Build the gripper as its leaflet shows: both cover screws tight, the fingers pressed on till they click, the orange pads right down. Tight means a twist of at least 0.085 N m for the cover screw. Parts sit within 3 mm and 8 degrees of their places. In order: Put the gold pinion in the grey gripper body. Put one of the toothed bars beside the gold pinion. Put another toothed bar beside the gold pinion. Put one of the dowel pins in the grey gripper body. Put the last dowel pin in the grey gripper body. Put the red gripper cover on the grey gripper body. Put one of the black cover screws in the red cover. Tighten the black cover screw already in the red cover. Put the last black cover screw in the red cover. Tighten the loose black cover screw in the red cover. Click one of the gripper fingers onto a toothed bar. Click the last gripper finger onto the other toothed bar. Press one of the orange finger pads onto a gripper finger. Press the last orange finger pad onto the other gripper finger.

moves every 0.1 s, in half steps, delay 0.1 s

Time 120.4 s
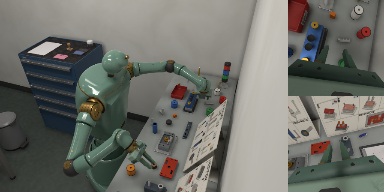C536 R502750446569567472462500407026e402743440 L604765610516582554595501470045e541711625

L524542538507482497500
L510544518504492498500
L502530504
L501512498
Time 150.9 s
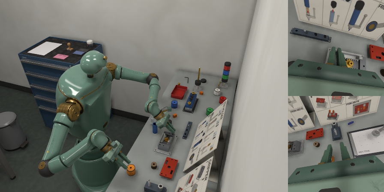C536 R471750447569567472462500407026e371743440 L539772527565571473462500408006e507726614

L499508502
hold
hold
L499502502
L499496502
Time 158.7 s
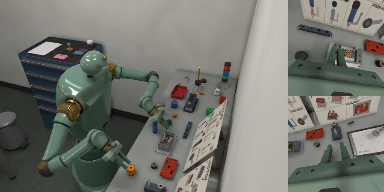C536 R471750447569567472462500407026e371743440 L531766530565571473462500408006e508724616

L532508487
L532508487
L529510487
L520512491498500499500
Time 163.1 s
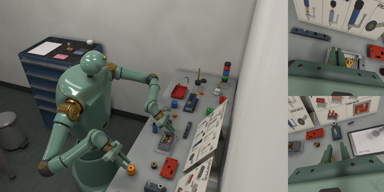C536 R471750447569567472462500407026e371743440 L539772527565571473461500408006e507727614

L497506501
L499504502
L499506502
hold
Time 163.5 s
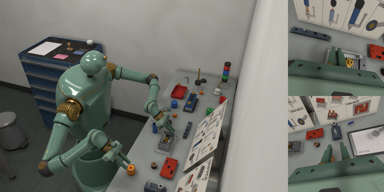C536 R471750447569567472462500407026e371743440 L539772527566570473462500408006e507727614

hold
hold
L500500500
L500504500
L500508500
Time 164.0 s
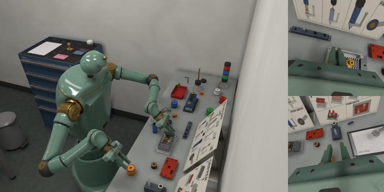C536 R471750447569567472462500407026e371743440 L539774527565571473461500408006e507728614

L500510500
L500508500
L500508500
hold
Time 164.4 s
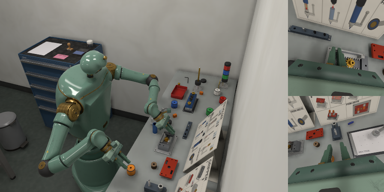C536 R471750447569567472462500407026e371743440 L539775527566570473462500408006e506729614

hold
L500504500
L500500500501500503514
L500500500501500503513
L500498500500500500500
hold
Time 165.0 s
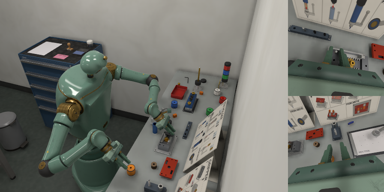C536 R471750447569567472462500407026e371743440 L539775527565571473462500408019e507729613

L500496500
L500486500
L499470502
L504452505500502500500e507468511
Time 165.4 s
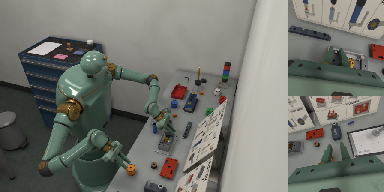C536 R471750447569567472462500407026e371743440 L539773527565571473462500408019e507727614

L515442514500504500500
L537454532498510499500
L556476546498514499511
L569492556500516500500
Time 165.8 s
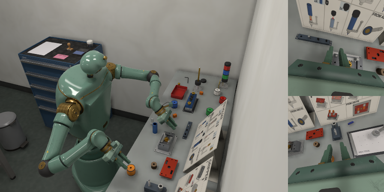C536 R471750447569567472463500407026e371743440 L544763531564570469457500410019e508722622

L571496560500518500500
L571498560498518499500
L569504559498518499500
L558524550498516499500
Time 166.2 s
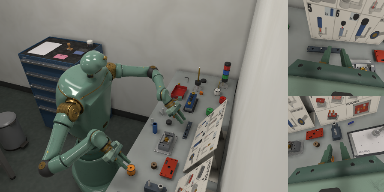C536 R471750447569567472463500407026e371743440 L559763543559571462446500416030e507721635

L544542539499512497500
L526550523501508498500
L510542511
L501526503
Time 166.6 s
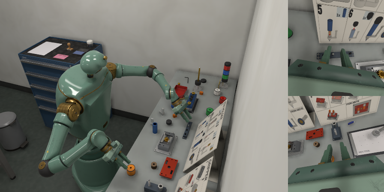C536 R471750447569567472462500407026e371743440 L567771550556571457439500420030e506724639

L497510501
L498502499
hold
hold
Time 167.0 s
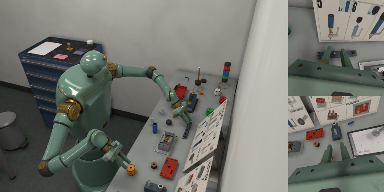C536 R471750447569567472462500407026e371743440 L567775550556571457439500421030e506726639

hold
L499512502498500499492
L498524503
L498532503
L498532503
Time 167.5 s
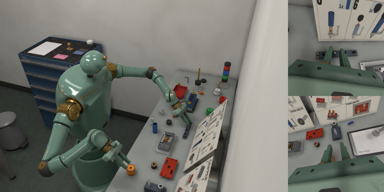C536 R471750447569567472462500407026e371743440 L567778551556570457439500421022e505729639

L497528501
L500518500
L500508500
L497502501
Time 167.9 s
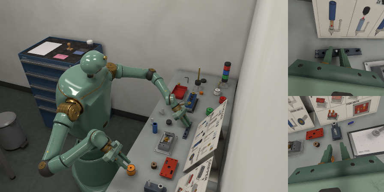C536 R471750447569567472462500407026e371743440 L567783551556570457439500421022e505731638

hold
hold
L500498500500500500478
hold
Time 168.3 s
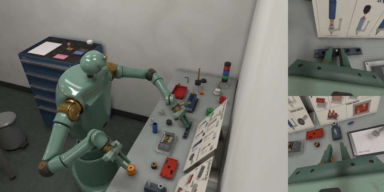C536 R471750447569567472462500407026e371743440 L567783551556570457439500421022e505731638

hold
hold
hold
L501494503
L501488503
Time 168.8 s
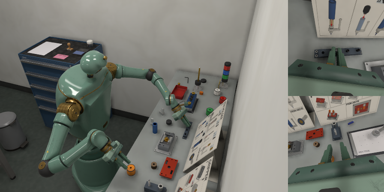C536 R471750447569567472462500407026e371743440 L567783551556570457439500421007e505731638

L501476503
L499468502
L499468502
L500474500
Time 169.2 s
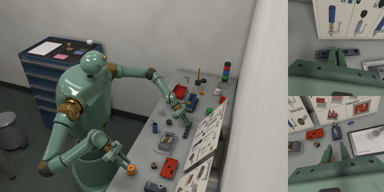C536 R471750447569567472462500407026e371743440 L567778551556570457439500421007e505728639

L500484500
hold
hold
hold
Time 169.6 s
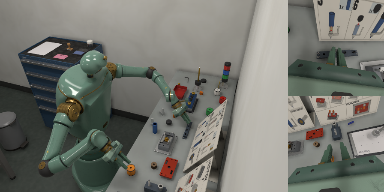C536 R471750447569567472462500407026e371743440 L567776551556571457439500421007e505727639

L497476498500502500500
L490452494
L473432483500506500500
L452430471500510500500e507460497
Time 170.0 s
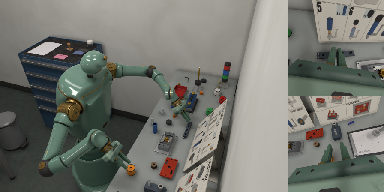C536 R471750447569567472462500407026e371743440 L566769550556570456438500421007e506725640

L431448455502510501500
L415472443501510503500
L407492438499512502500
L405498437500512500500
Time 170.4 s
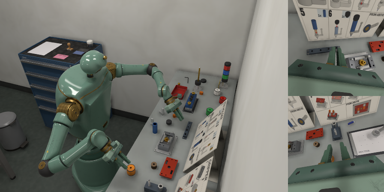C536 R471750447569567472462500407026e371743440 L548760538552571451432500427007e507719636

L405500437500512500500
L405498437502512501500
L405500437502512501500
L407500438500512500500
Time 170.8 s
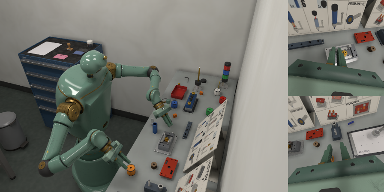C536 R471750447569567472462500407026e371743440 L531760526548571448426500432007e508720629

L409506442500512500500
L416514446500510500500
L440524461499508502500
L466528479
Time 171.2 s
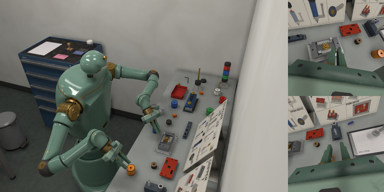C536 R471750447569567472462500407026e371743440 L513762514544571444421500438007e508721616

L487520494500502500500
L496508500
hold
L500500500
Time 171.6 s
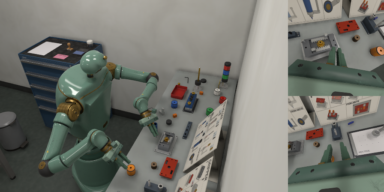C536 R471750447569567472462500407026e371743440 L510766513543571444421500439007e507724613

hold
hold
L503500495
L510504487
L515506479
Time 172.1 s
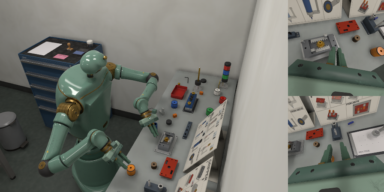C536 R471750447569567472462500407026e371743440 L511766511543571444421500439007e507725612

L518508474
L520510475
L518512478
L511514486
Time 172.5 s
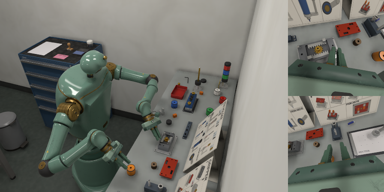C536 R471750447569567472462500407026e371743440 L515769506543571444421500439007e506726607

L504514493
L500516500
L499516502
L500512500
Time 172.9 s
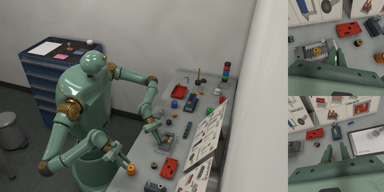C536 R471750447569567472462500407026e371743440 L516772505543571444420500439007e506727607

L500508500
L499506502
L499506502
hold
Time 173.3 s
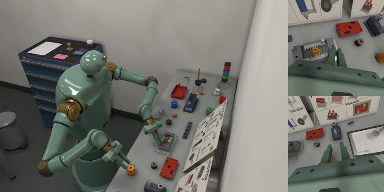C536 R471750447569567472462500407026e371743440 L516774505543570443420500440007e505729607

hold
L499496502
L499486502
L498488503
